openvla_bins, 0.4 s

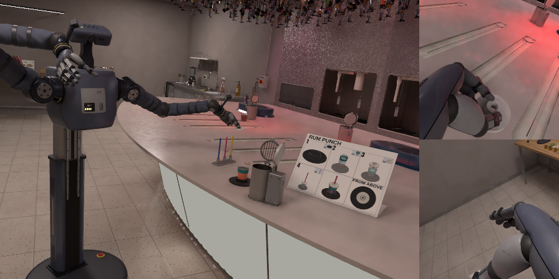R -418 -216 1142, 76 65 4, -19 27 -94, 96, tips 15 -12 123, 21 106 124, 4 106 125, -13 107 122, -28 104 102. L 176 -85 2054, 67 74 6, -15 21 -96, 9, tips 16 -29 124, 16 -61 126, 7 -46 63, -10 -43 56, -22 -42 51. Base. Camera 584, 10 -97 -23

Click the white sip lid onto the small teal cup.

128 128 128 128 128 128 255 128 128 128 128 128 128 128 128 128 128 128 128 128 128 128 128 147 54 126 155 134 0 128 128 128 128 128 128 128 128 128 128 128 128 128 128 128 128 128 128
